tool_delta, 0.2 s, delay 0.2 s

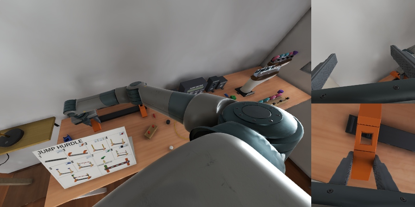R -435 685 342, -8 98 17, 88 -1 47, 44. L -630 165 -21, -3 13 99, 99 16 0, 128. Base. Head -34 53. Camera 782, 0 80 61, 100 0 0

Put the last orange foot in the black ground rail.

R526479530497502514490 L500500500500500500500 B500500500 E501500
